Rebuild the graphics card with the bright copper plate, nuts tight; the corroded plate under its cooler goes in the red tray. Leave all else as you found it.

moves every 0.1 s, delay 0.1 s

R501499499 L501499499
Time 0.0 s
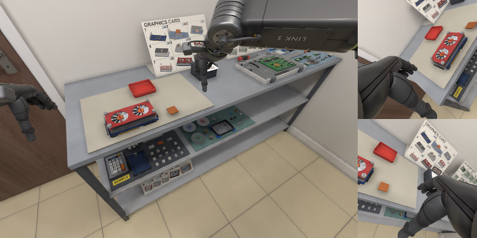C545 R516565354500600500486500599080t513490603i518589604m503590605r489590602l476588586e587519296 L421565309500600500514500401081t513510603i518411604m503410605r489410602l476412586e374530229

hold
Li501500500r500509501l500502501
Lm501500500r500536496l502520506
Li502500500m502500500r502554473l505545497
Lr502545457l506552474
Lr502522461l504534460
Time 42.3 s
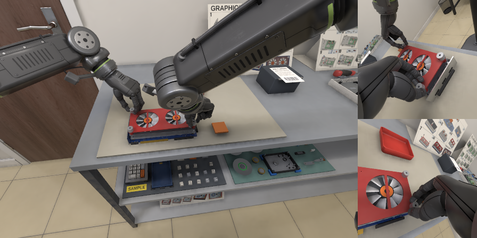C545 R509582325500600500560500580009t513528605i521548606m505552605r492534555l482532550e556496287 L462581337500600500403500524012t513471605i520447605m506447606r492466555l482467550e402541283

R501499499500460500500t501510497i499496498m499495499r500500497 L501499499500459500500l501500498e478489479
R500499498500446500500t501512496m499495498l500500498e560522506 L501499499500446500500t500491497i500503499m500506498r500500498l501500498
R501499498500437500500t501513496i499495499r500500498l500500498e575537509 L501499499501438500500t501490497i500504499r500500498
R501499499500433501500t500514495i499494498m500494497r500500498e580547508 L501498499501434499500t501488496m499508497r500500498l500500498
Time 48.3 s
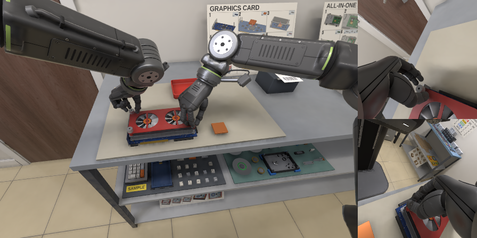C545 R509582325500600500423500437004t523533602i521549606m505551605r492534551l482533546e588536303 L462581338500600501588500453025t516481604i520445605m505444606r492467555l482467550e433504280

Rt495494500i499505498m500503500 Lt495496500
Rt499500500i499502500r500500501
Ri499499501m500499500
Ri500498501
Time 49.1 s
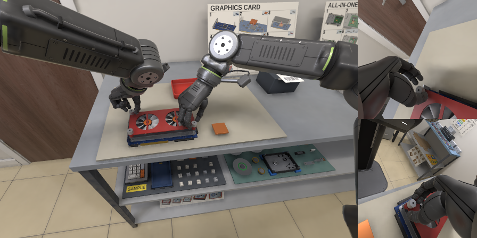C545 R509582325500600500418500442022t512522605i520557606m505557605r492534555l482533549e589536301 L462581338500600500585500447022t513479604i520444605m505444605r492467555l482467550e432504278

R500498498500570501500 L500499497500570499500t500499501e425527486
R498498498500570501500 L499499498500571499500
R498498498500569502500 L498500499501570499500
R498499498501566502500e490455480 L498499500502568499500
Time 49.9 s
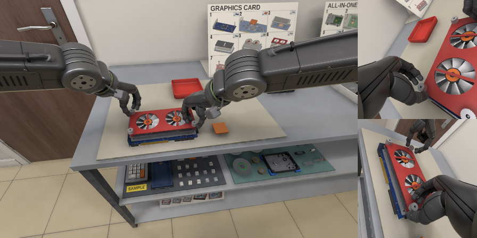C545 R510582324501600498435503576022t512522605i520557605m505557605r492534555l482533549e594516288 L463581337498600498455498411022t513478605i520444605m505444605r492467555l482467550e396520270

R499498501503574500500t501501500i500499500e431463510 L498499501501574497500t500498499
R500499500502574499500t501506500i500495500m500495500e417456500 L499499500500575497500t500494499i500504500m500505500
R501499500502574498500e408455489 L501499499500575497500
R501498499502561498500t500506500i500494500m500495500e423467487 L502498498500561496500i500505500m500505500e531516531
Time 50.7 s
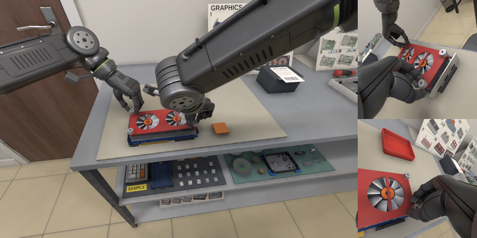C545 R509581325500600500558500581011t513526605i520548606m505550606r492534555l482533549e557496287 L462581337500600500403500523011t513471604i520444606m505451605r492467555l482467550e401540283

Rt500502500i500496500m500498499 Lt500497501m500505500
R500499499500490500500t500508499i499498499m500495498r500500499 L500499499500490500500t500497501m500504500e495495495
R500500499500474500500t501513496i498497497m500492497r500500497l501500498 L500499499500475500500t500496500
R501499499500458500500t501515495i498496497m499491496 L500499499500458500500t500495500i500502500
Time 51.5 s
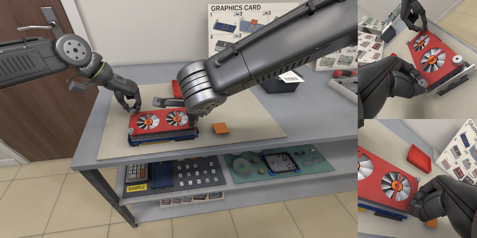C545 R509582325501600499507501600003t516529604i519541604m505548605r492534552l482533547e573501288 L462582338498600499405498468001t512466605i520446605m505458605r492467555l482467550e395534275

R503499500501431501500m500493497r500500498l500501498e563549497 L503498497501432498500t503485494l501500498
R504499501501431502500t495511495r500500498 L503497497501432499500i499505499r500500498e525455495
R504499502501431502500t497512495i500497499m500493497r500500498l500501498 L503497498502431499500t504487495r500500498l500500498
R503498503501431503500 L504497500502431500500r500500498l500500498
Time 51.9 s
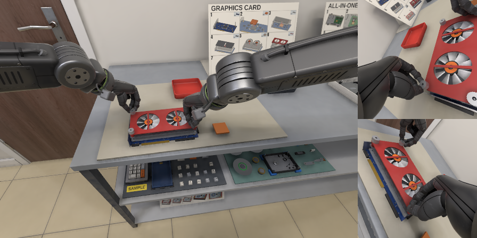C545 R509582324502600498436503577000t518531603i518541603m505546605r492534550l482534545e594516289 L462582337499600497454497411000t510464604i519450604m504459605r492467552l483467547e397519269

R503499504501431503500r499501498l500501498 L504497501503430501500m501507497r500500498e552470518
R503499503500430504500t493509497 L504498501502430501500r500500498l500500498e559475522
R503499503500430504500 L504498501502430502500m500508496r500499498e567477521
R503499503499432504500 L505499502501433502500t505488495i500502499l500499498e569481519
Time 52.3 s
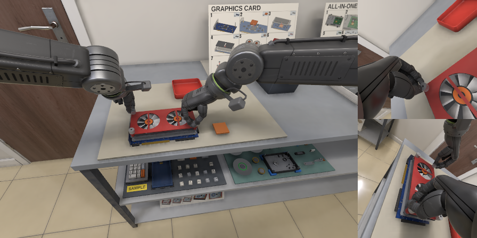C545 R510582325503600500401503511000t524538601i520543604m505543604r492535548l482535543e599530294 L462582338502600498529498404000t509463603i519453604m506457606r492467550l482467545e411510274

R502500503499437503500t493504500i498493498r500501500e467516528 L505499502501438502500e565488517
R501500503499452502500t492501500i498495498m500497498l500500501 L505499502501453502500t506491497i500501500m500507496l500499500e551493512
R501501503t492493503i499501500m500504500r500500502l501499503 Lt506501500i501495501m500498498r500500502l500501503
R501501503499487501500t491483504i500510500m500511501r500499504l501498506 Lt506512502i501491502m501490499r500500505l500501505
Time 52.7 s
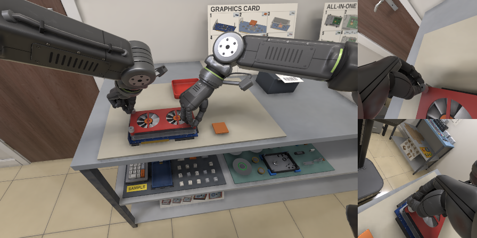C545 R509581325501600501417501445000t525541600i520545606m505544604r491535547l482535543e590536302 L461582338501600499583499444000t507462603i519454603m505456606r492466548l482466543e430505280

R501502503t491481505i500511500m500512501r500499507l500499503 Lt506515502i501491502m500488499
Rt489477505i500511500m500510501 Lt508517502
R500501502500500500500t487482503i500505500l500500501 Lt511513501i500497500r500500502l500500501
R499499499500514500500t492493500m500501500r500500502 L500499500500514500500t509506500l500500501
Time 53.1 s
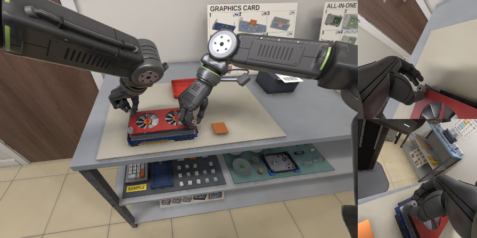C545 R509582325500600500423500436018t518525604i520555606m505555605r492534553l482534547e587537303 L462582338501600500588500453021t508478605i520444606m506445605r492466553l482467548e433504280

R499498497501536500500t497501500e523492483 L500498498500536500500t501500500r500500502l500500501
R500499497500556500500t501505499l500500501 L500498497500556500500t498497500l500500501
R500499498500567500500l500500501e530476468 L500499497500567500500t497496500e435515484
R499498498500571501500l500500501 L500499498501571500500t498497500e424532485
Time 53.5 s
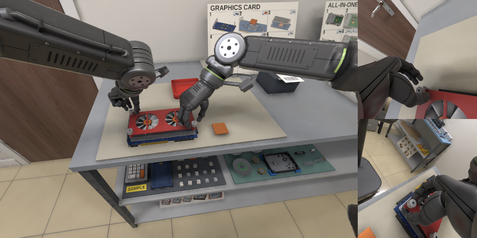C545 R509582325501600500407501462024t511520605i520557606m505556605r492534555l482534548e593534299 L462581338500600499570499429025t515481605i520443605m506443605r492466555l482467549e426504277

R498498499500570502500 L499499499501570499500
R498498498501568502500 L498499499501569499500
R499499497501566502500e488463486 L498499499501567499500
R499498498501566502500e481474499 L499499500502567499500
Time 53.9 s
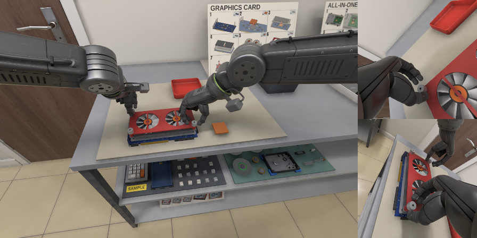C545 R510582325502600499408502539022t512522604i520556605m505556605r492534555l482534549e598522289 L463581337500600498500498400023t513479605i520443605m506443605r492466555l482467549e404513272

R499498499502568501500 L499499501502568498500e467552501
R499498501502571501500 L498499502501571498500
R499498502503573500500e437465511 L497499501501573498500
R499498501502574499500t500502500i500495499m500497500l501499501e422457504 L498499500500575497500t500497500i500503500m500503500
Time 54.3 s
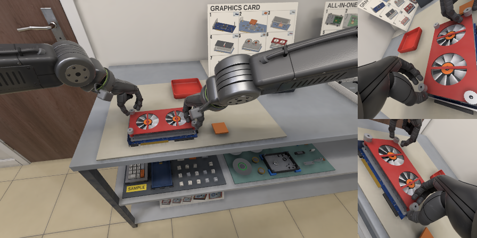C545 R509582324500600497460503591022t512522604i520558606m505556605r492534555l482534549e589513290 L462581337498600498431497427022t513478605i520443605m506443605r492466555l482467549e393527271

R502498501502575499500t500504500i499493499m500496500e411453493 L501499499500575497500t500495500i500504500m500505500
R502498500502570499500i499495500m500496500e413460487 L503499499500571497500i500504500m500505500e532524536
R501498499502550499500t500504500i500496500m500496500 L502499498500550497500t500495500i500499500m500505500
Rt500499500i500496500m500496500 Lt500495500i500499500m500505500e518501515
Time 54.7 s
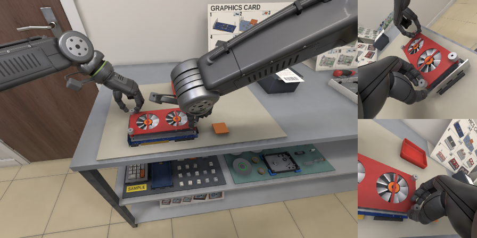C545 R509582325499600498539502592015t512524604i520552605m505553605r492534556l482533550e564499289 L462582338498600500400498501016t513474605i520444606m506447605r492466555l482467549e397540280

R500498499501511499500i500495500m500496500 L501499499m500505500
Ri500496500m501500500 Lt500495500m500505500
R501499499500500499500i500495500 L501499499t500495500m500506500
R500500499500495500500i500495500 L500499499500496500500t500495500m500506500
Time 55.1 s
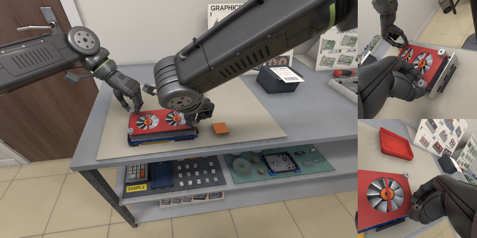C545 R509581325500600500560500580012t512524604i520547605m505551606r492534556l482533550e556496287 L462581338500600500403500524009t513469605i520443606m506452606r492466555l482467549e402540283

R500500499500482500500t500501500i500497500m500499500 L500499499500482500500t500497499i500503500m500502499
R500500499500467500500t501508499i499498499m499496499r500500499l500500499 L501499499500466500500t501493497i499505499m499502498r500500498l501500499
R501500498500451500500t501514497i498497498m499493498r500500497l500500498e551515503 L501499498500450500500t501491496i499507498m499502497l501500498
R501499498500440500500t502516495i498495497m499492496e569529507 L501499498500440500500t502490496m499503498r500500497
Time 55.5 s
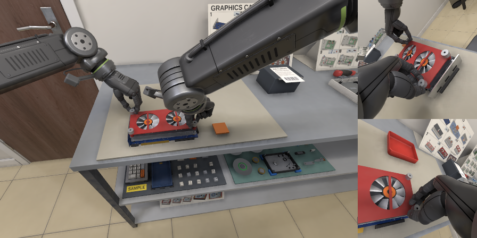C545 R509582325500600500546500589009t513525604i520543605m506550605r492534555l482533550e560496287 L462581338499600500400499508004t512467605i520444606m505457605r492466555l482467549e399539281

R501499498500434501500t500514495m500493497l501500498e578541507 L501499498500435499500t502489496i499506498m500503498l501500498
R502499499501432501500m500492497r500500498l501500498e579552505 L502498499501433499500t503489495i499507498m500503498r500500498l500500498
R503499500501431501500t497510496r500500498 L503498498501432498500t504488495m500503498r500500498
R504499500501431501500t498511496r500500498l500500498 L503498498501432499500t504487495m500504498r499500498l500500498e520453490
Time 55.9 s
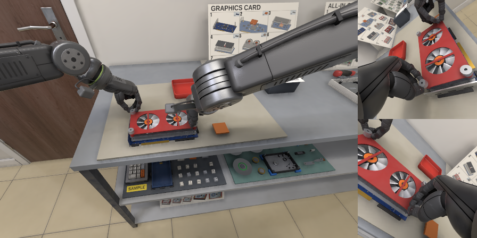C545 R509582324501600498479502598001t516530603i519540603m505548605r492534553l483533547e583507289 L462582338498600499419498442000t511465604i520447605m505458603r492466552l483467547e393529272

R504499501501431502500i500497499r500500498l500500498 L503498498502432499500t503488496i499504499r499500498
R504499502501431503500r500500498 L504497499502431500500r500500498l500499498
R503499503501431503500i499496499r500500498l500501498 L504497501503431500500r500499498
R503498504500431503500t495510497r500501498 L504497501502431501500t504488496i500503499r500499498e555473521
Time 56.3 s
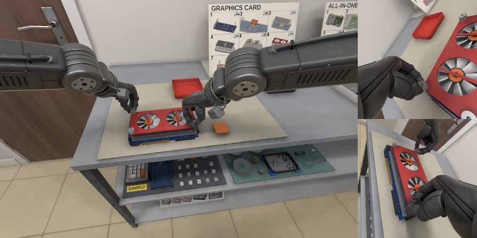C545 R509582324503600499417503555000t520532603i520541604m505546604r492534550l482533545e598521289 L462582337500600497481497402000t510464603i519450604m505457604r492466550l482467545e401515270

R502499504500431503500 L503498502502431502500i500503499l500499499e561478523
R502499504499431503500i498494498m499495498l500501499 L504499502501431502500m499506497r500499499e569478521
R502500504499435503500t492508497r500501499e470521529 L504499502501435502500m499507497r500499499e568484518
R501500504498443503500i498492497e468513526 L504499502501444502500t506488495i500502500l500499499e564486512
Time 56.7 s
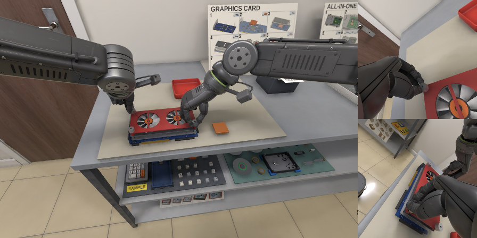C545 R510581325503600501402503482000t523535602i519543605m505545604r492535548l482534544e596533297 L462581338502600499555498416000t508464603i519452603m506456604r492465548l482466543e418508277

R500501504498461502500l500501499e475507518 L504499502501462502500r500499499e546491507
Le528495504
hold
hold
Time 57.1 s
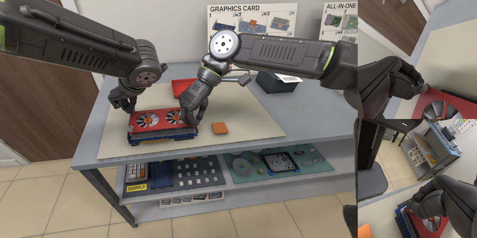C545 R509581325500600500422500437000t523537601i519544606m504545604r492535547l482535543e588536304 L461581338500600500588500452000t506463603i519452604m505455605r492464547l482465543e433504280

Rr499501499
Rt494504499
Rt494502499i499494497m501498498r500501500l500500501 Lt508491497i500501499m499506497r500500501l500501501
Rt493494502i500502499m501504500r500499503l500500502 Lt507502500i500497501m500498499r500500503l501502502
